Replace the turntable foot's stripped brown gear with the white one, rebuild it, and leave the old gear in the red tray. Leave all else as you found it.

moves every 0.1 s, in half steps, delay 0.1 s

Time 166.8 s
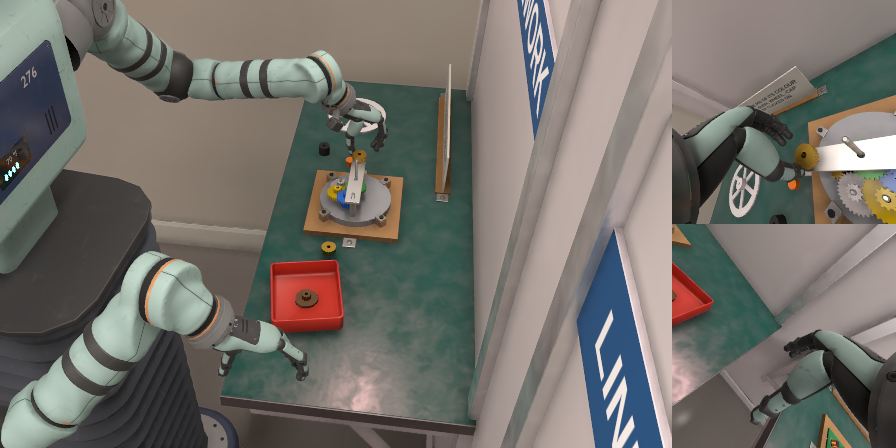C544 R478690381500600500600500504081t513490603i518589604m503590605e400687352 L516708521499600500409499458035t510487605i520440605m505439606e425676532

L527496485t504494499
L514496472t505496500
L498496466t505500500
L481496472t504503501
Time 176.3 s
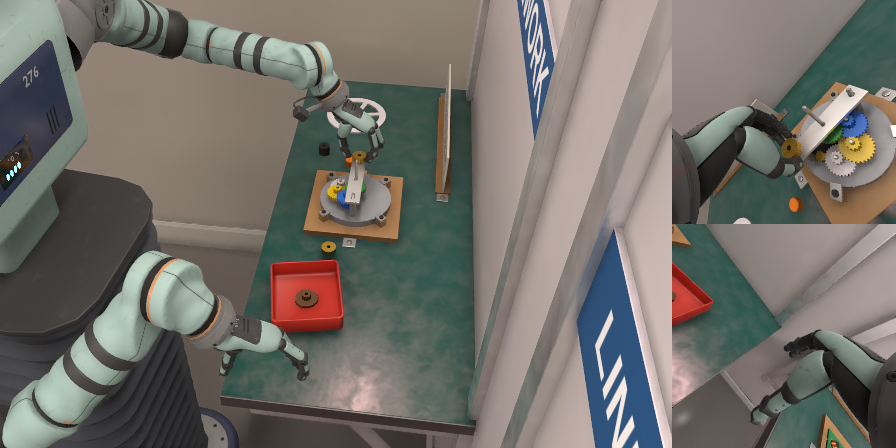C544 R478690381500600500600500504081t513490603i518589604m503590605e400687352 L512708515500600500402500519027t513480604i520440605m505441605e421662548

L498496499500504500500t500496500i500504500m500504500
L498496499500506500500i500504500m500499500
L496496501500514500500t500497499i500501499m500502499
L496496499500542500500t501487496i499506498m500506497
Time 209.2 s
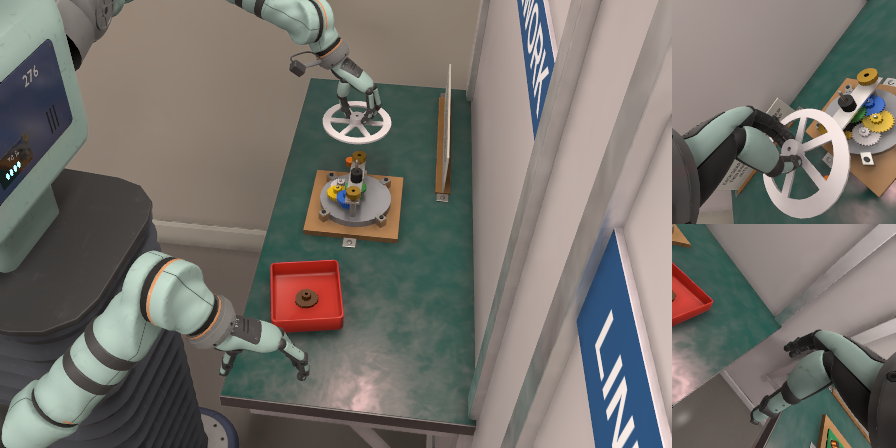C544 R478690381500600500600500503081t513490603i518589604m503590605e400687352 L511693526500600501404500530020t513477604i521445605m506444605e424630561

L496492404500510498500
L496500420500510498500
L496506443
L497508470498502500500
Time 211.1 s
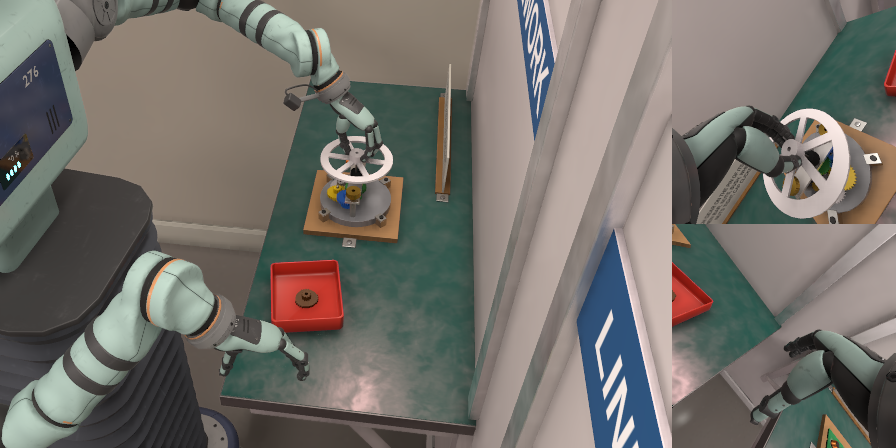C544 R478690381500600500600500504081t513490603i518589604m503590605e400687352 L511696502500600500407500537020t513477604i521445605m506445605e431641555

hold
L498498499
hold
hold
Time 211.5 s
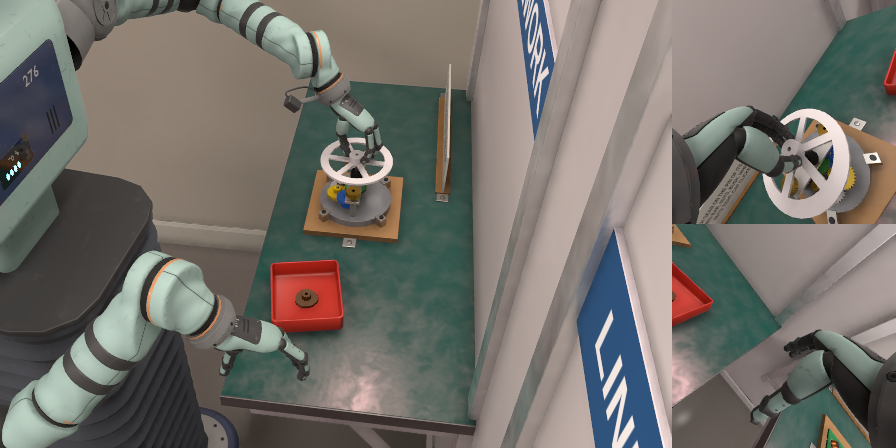C544 R478690381500600500600500504081t513490603i518589604m503590605e400687352 L511697502500600500407500537020t513477604i521445605m505445605e431641555

hold
L498510499
L498524499e496526493
L498522499
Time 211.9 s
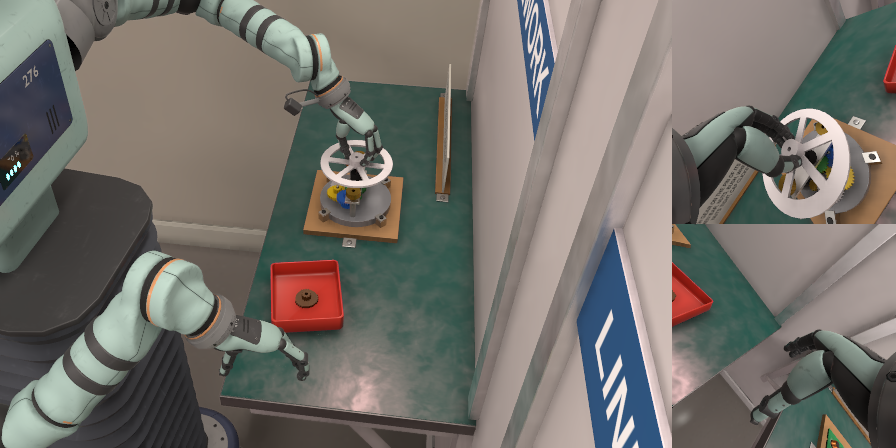C544 R478690381500600500600500504081t513490603i518589604m503590605e400687352 L511699502500600500407500537020t513477604i521445605m505445605e431642555

L498514499
L498506499
hold
hold
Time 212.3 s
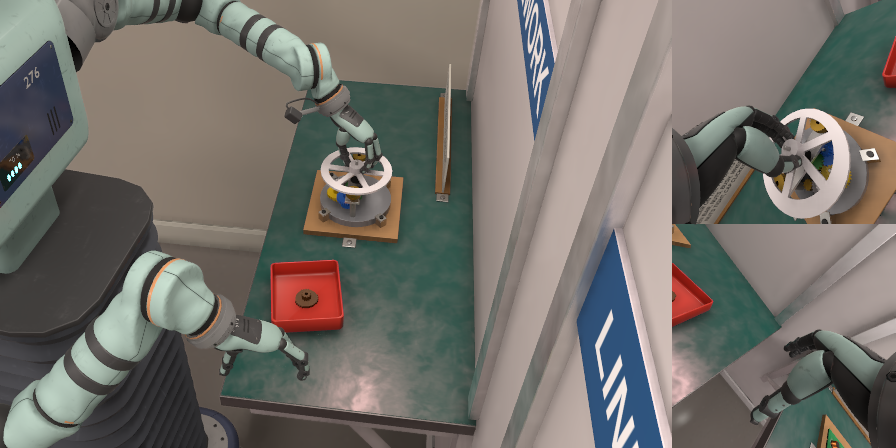C544 R478690381500600500600500504081t513490603i518589604m503590605e400687353 L511703502500600500407500537020t513477604i521445605m505445605e431646554

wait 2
Lt501488497i498506498m500506498
Lt500499500i500501500m500501500
Lt500501500i500499500m500499500
Lt500501500i501498500m500498500
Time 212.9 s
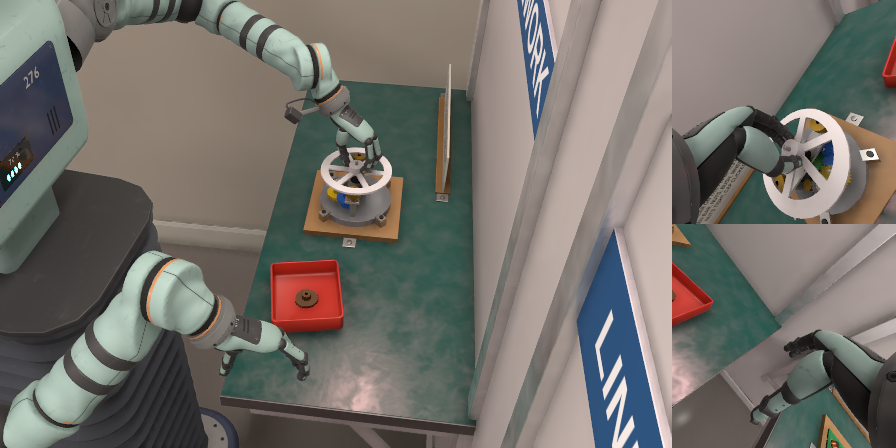C544 R478690381500600500600500504081t513490603i518589604m503590605e400687353 L511703502500600500407500537022t513479605i521444605m505444605e431646554

L496494499t500501500i500498500m500498500
L496490499t500502500i500497500m500497500
L498478499t500506500i500494500m500494500
L498464500t500505500i499495500
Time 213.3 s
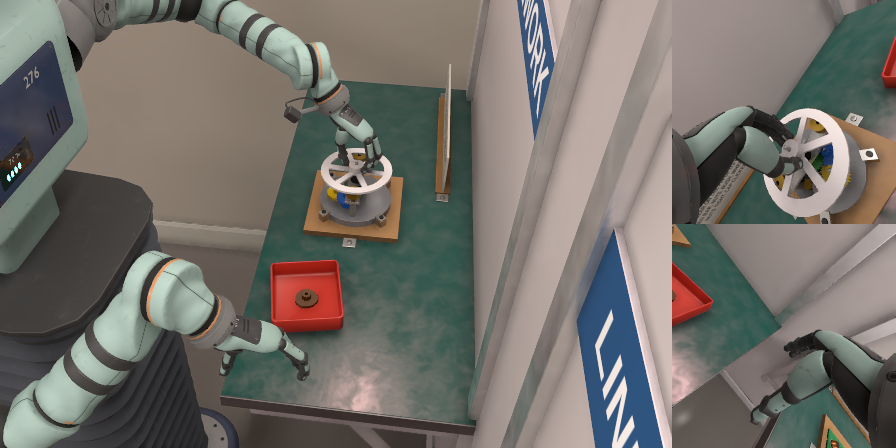C544 R478690381500600500600500504081t513490603i518589604m503590605e400687353 L510702502500600500407500537027t513480605i521442605m506441606e431645554

L498456509m500497500
L496456524t500501500
L496468549
L494486567
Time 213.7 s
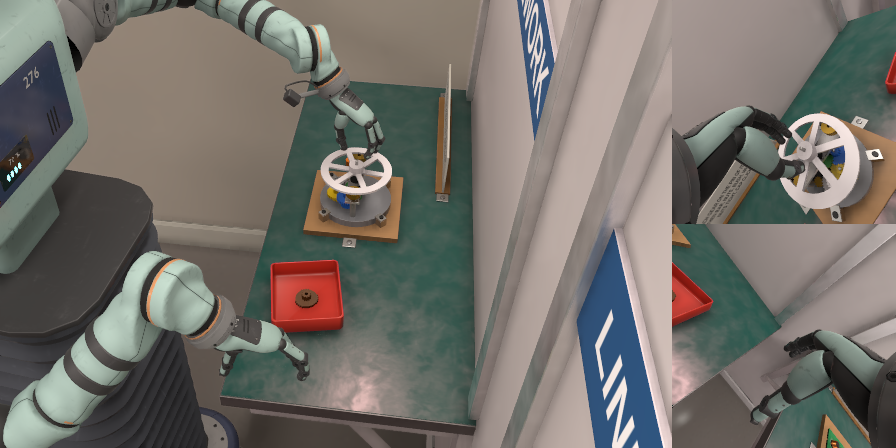C544 R478690381500600500600500504081t513490603i518589604m503590605e400687353 L510693506500600500407500537035t513485605i520437605m506437606e429636558

L493512580
L493532586e471494509
L492546584e474512504
L492554576502500500500e481524499
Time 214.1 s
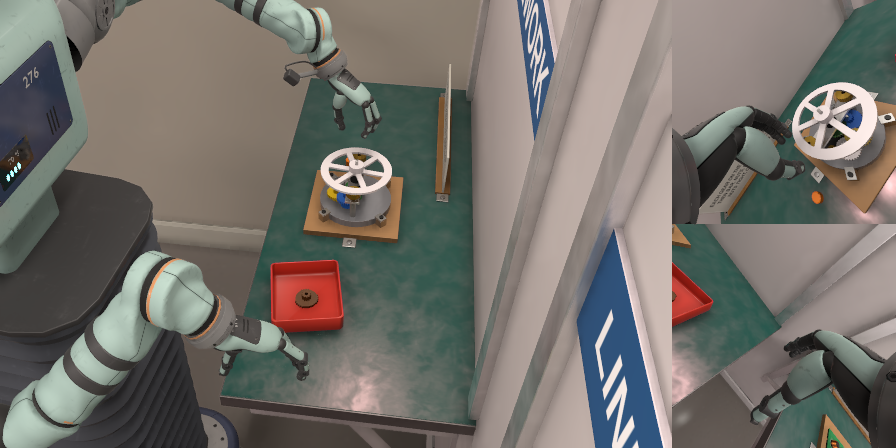C544 R478690381500600500600500504081t513490603i518589604m503590605e400687353 L510697522500600499407500538035t513485605i520437605m506437606e424632560

L495560555
L496560532
L497558513
L497550503
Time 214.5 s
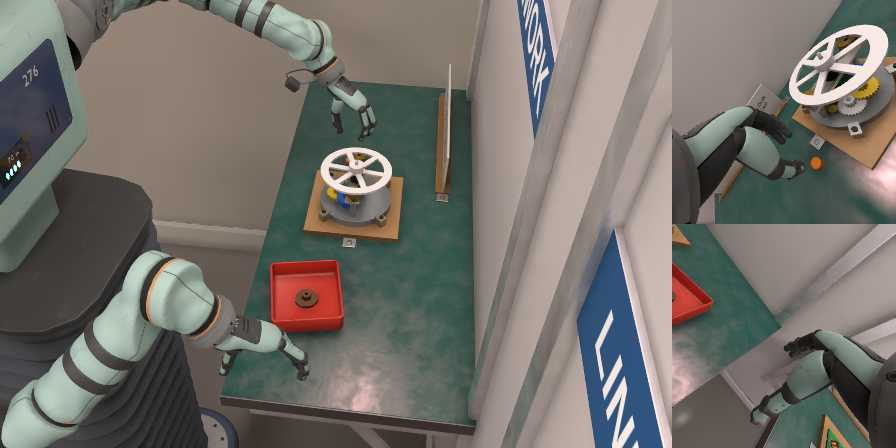C544 R478690381500600500600500503081t513490603i518589604m503590605e399687352 L509710535500600499407500538035t513485605i520437605m506437606e421639559

L498536499
L498522499
L498510499
hold
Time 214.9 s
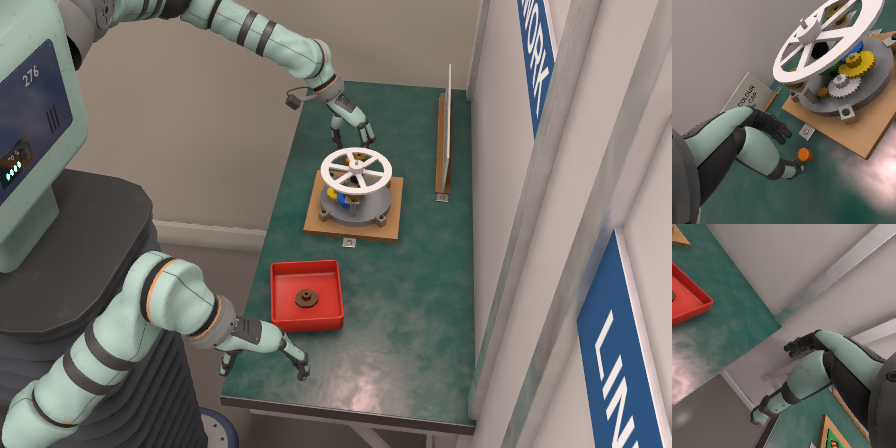C544 R478690381500600500600500504081t513490603i518589604m503590605e400687352 L509720536500600500407500538035t513485605i520437605m506437606e422646556

hold
hold
hold
L498512499t500494500i500505500m500506500
L495528497
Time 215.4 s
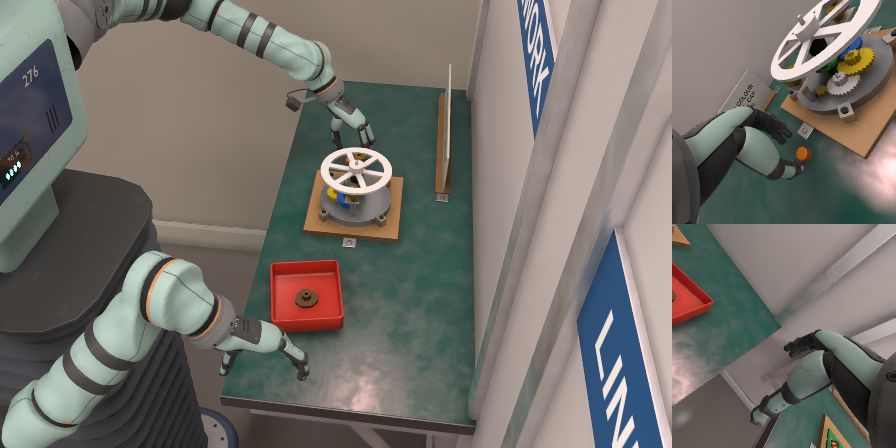C544 R478690381500600500600500504081t513490603i518589604m503590605e400687352 L509720536500600500407500538035t513485605i520437605m506437606e422648556

L497526497i500505500m500506500
L498520499t500495500i500505500m500506500
L498510499t500495500i500505500m500506500
Li500505500m500506500
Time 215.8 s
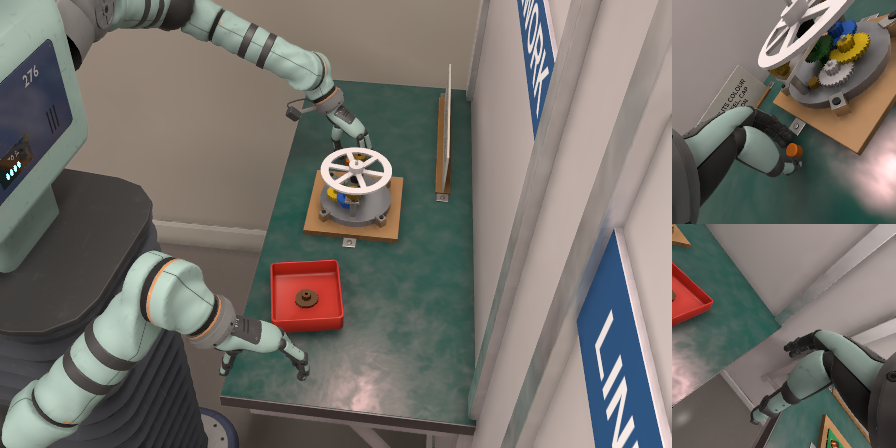C544 R478690381500600500600500504081t513490603i518589604m503590605e400687352 L508726535500600500407500538023t513479605i520443605m506444606e422651554

Lt500496500i500505500m500506500
Lt500495500i500505500m500504500
Lt500500499i500505500m500500499
Lt500497499i500501500m500503499
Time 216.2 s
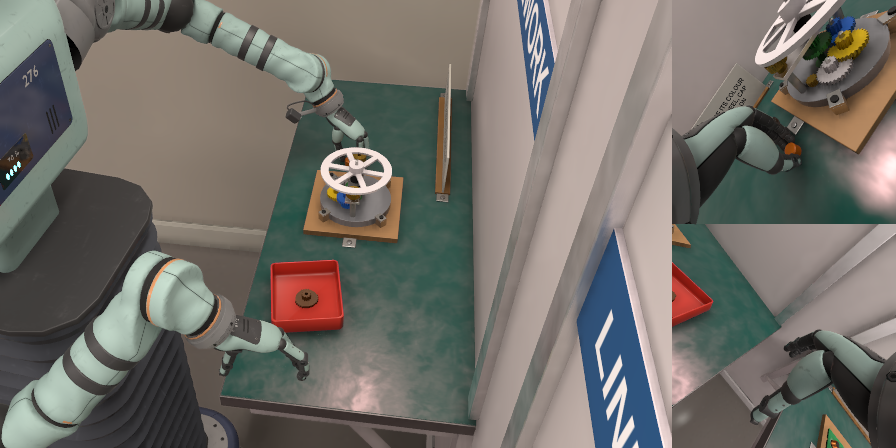C544 R478690381500600500600500504081t513490603i518589604m503590605e400687352 L508727535500600500407500538014t513475605i520448606m506449606e422651554

Lt500492498i499503499m500505498
Lt501488497i499503498m499506498
hold
L498494499i499504498
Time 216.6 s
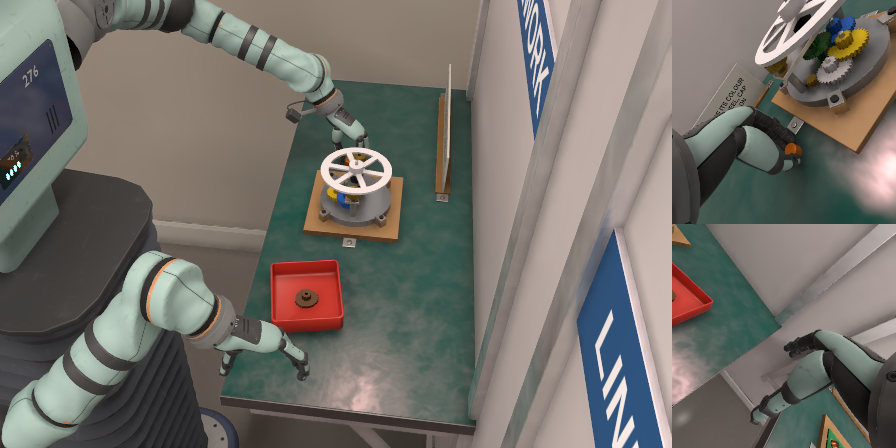C544 R478690381500600500600500504081t513490603i518589604m503590605e400687352 L508727535500600500407500538013t513475605i520449606m506450606e422651554

L498480499m500506498
L498462499
L498434492
L500408484
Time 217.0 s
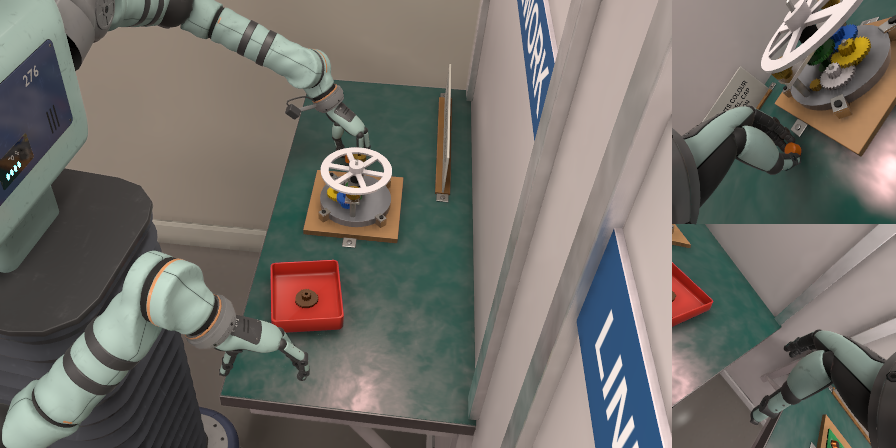C544 R478690381500600500600500504081t513490603i518589604m503590605e400687352 L508723535500600500407500538012t513474604i520449605m505450606e422648555

L500398467t500489497i499505499m500506497
L500400451t500488497i499506499m500507497
L502412434t500487496i499506498
L503430423
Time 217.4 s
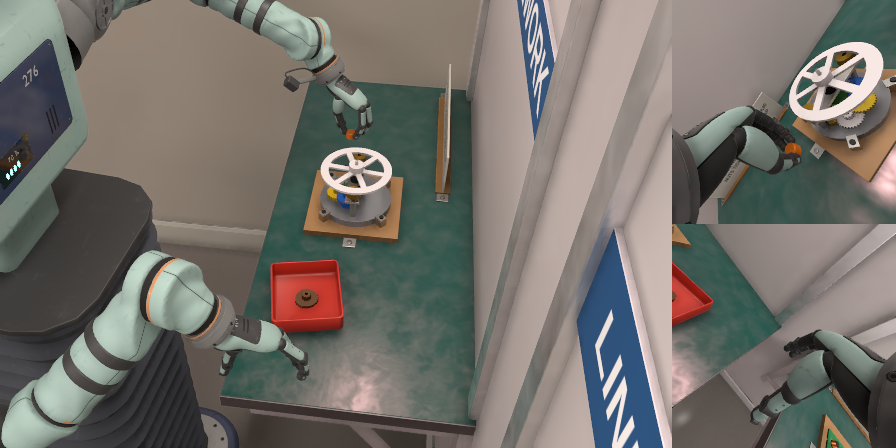C544 R478690381500600500600500503081t513490603i518589604m503590605e399687352 L509702529500600501407500537012t513474605i520449605m505450606e422634560

L504452419
L504474419
L503496429
L501510446
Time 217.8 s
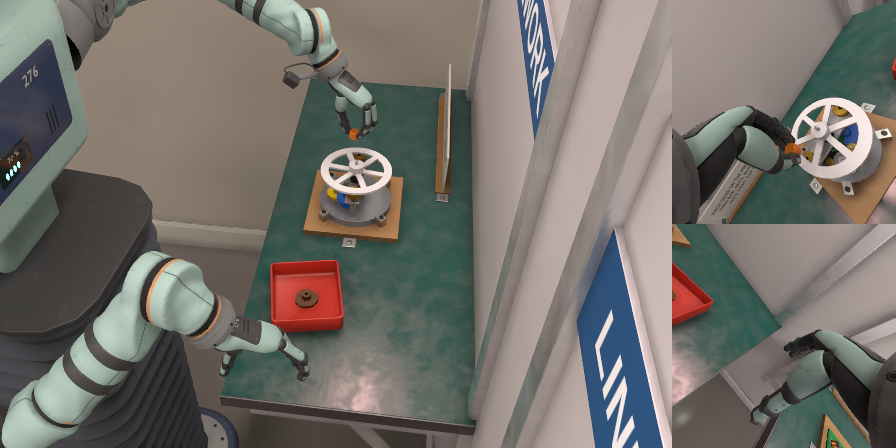C544 R478690381500600500600500503081t513490603i518589604m503590605e400687352 L510692511500600501407500537012t513474605i520450605m506450606e428633559

L501514465
L499510478
L497504488
L497500495
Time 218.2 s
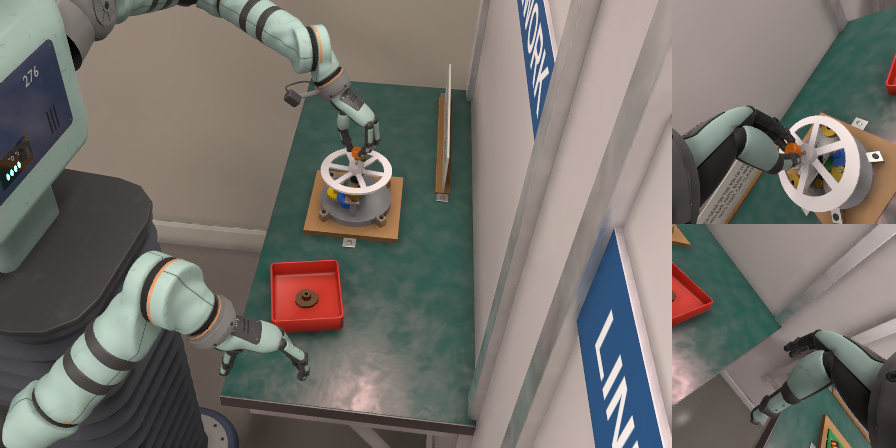C544 R478690381500600500600500504081t513490603i518589604m503590605e400687352 L511695503500600500407500537012t513474605i520450605m506450606e431639556

L498498499
hold
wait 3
L500498498
L501500498
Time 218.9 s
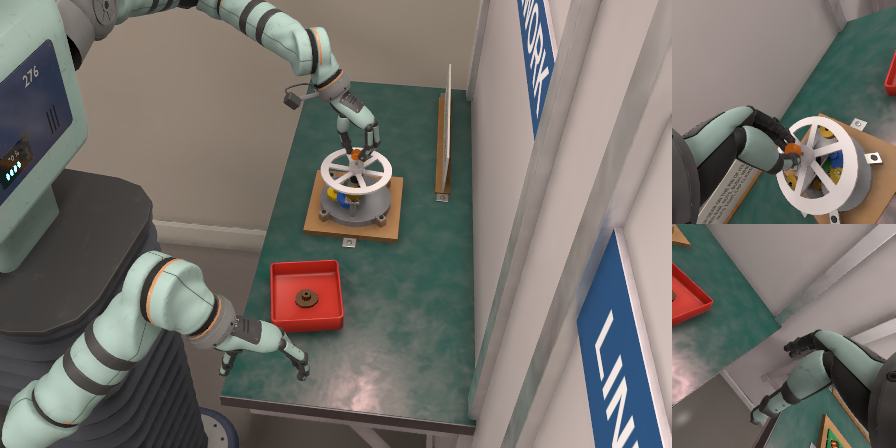C544 R478690381500600500600500503081t513490603i518589604m503590605e400687352 L511696502500600500407500538012t513474605i520450605m506450606e432640556

L501502498
L500506498
L498508499
L496506499
